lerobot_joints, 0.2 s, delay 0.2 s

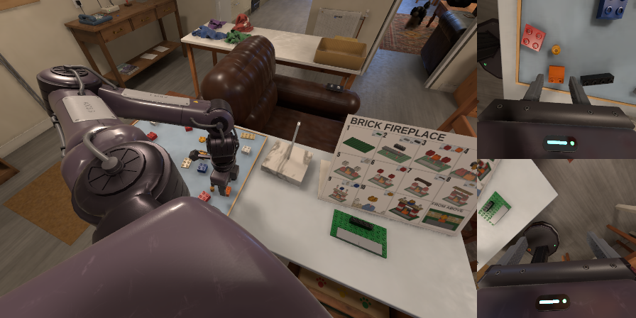R joints -23 142 32 101 -76 43 138, 472 -303 353, 3 -1 -100, -9 -100 1, 110. L joints 95 100 -116 130 -74 -14 -114, 273 379 52, 0 0 -100, 79 62 0, 46. Torso joints 768. Base. Head 54 50. Camera 99 63 634, 37 51 -77, 81 -59 0
{"right_j1.pos": -22.6, "right_j2.pos": 141.6, "right_j3.pos": 32.5, "right_j4.pos": 101.1, "right_j5.pos": -76.1, "right_j6.pos": 43.1, "right_j7.pos": 137.8, "right_grip.pos": 100, "left_j1.pos": 94.6, "left_j2.pos": 99.9, "left_j3.pos": -115.9, "left_j4.pos": 129.7, "left_j5.pos": -73.6, "left_j6.pos": -14.2, "left_j7.pos": -113.9, "left_grip.pos": 42, "t1.pos": 768.1, "forward.pos": 0.0, "left.pos": 0.0, "turn_left.pos": 0.0, "pan.pos": 53.9, "tilt.pos": 50.5}

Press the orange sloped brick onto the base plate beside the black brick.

{"right_j1.pos": -22.6, "right_j2.pos": 141.6, "right_j3.pos": 32.5, "right_j4.pos": 101.1, "right_j5.pos": -76.1, "right_j6.pos": 43.1, "right_j7.pos": 137.8, "right_grip.pos": 100, "left_j1.pos": 92.9, "left_j2.pos": 99.1, "left_j3.pos": -117.4, "left_j4.pos": 128.4, "left_j5.pos": -70.4, "left_j6.pos": -15.3, "left_j7.pos": -114.6, "left_grip.pos": 42, "t1.pos": 768.1, "forward.pos": 0.2, "left.pos": 0.0, "turn_left.pos": 0.0, "pan.pos": 53.9, "tilt.pos": 50.4}
